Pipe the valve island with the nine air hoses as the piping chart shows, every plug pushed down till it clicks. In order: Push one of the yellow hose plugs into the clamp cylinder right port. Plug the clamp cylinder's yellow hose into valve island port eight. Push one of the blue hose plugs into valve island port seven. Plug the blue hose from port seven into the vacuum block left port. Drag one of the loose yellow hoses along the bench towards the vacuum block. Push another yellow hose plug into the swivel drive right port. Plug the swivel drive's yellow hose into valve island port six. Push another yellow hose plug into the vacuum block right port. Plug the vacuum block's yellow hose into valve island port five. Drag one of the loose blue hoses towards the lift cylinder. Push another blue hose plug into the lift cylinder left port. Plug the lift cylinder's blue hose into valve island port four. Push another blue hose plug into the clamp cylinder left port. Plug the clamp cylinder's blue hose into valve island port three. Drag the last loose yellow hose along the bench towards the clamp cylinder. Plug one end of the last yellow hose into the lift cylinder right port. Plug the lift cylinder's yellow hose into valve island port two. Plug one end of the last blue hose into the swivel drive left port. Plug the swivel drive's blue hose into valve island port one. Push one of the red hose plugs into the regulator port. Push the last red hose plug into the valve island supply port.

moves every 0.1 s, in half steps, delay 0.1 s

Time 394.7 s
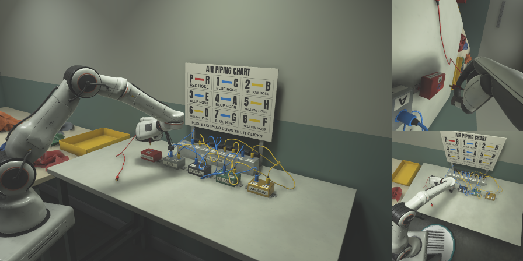C518 R446625604499552586400502498000t524552654i526579656m509564589r485561579l468560572e408537496

R501516507506502501500
R498514501t502514493i503487493
R499508498501500502500t502509495i502491495m500500499r500500499l501500499
Rt501507497i501494497
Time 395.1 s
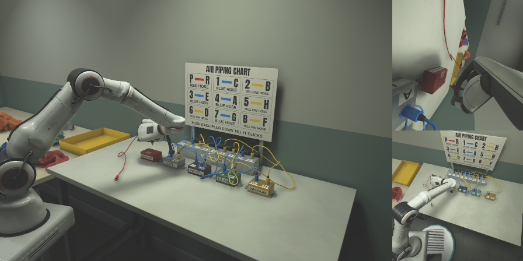C518 R447628606500549587400501500000t524552654i527579656m509564589r485561579l468560572e410539497

Rl501500500
hold
Rm500500501
hold
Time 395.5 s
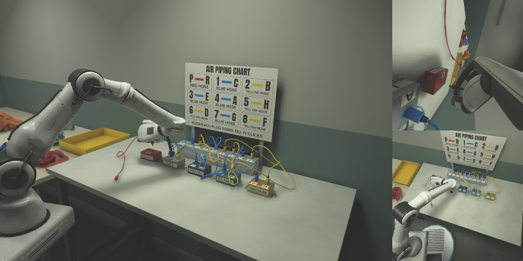C518 R447628606500549587400500500000t524552654i526580657m509564588r485561579l468560572e410539497

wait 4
R496498498
hold
hold
hold
R497512497498500507500
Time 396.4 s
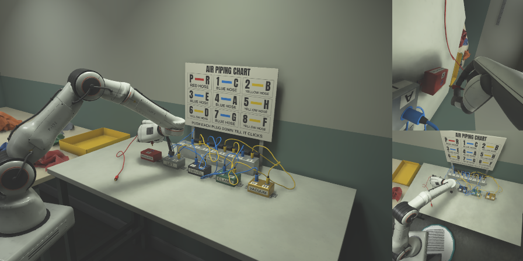C518 R447628606500549587400500500000t524552654i526580657m509564589r485561579l468560572e410539497

R497526497497500515500
R497528497t502508496i501492496
R499520498t502507497i501493497
R497516497500500500500t501509496i501492496
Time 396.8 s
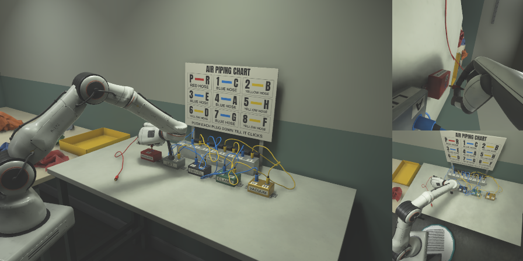C518 R446633606497550587400493500000t525552654i526580657m509564589r485561579l468560572e413543499

R499514498t501507497i501493497
R499512498
R499510498
Rt502508496
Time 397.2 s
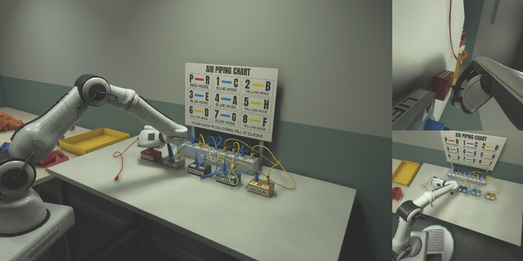C518 R446636605497550587400493500000t524552654i526580657m509564589r485561579l468560572e414545500

Rt502510495i502491495
Rt502511494i502489494
Rt502513494i502488494
Rt503514493i503487493
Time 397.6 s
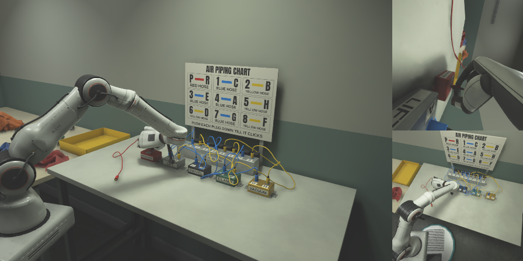C518 R446637605497550587400493500000t524552654i526580656m509564589r485561579l468560572e414545500

Rt503516492i503485492
hold
hold
R497506500
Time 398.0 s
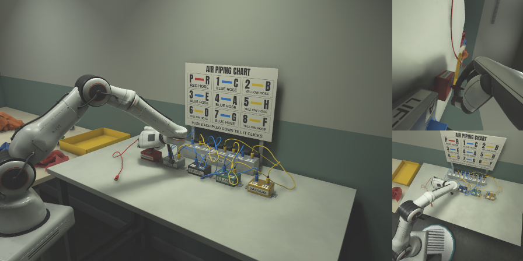C518 R446637605497550587400493500000t524552654i526579656m509564589r485561579l468560572e414545500

R497510500
R497514500
R497518500
R497518497
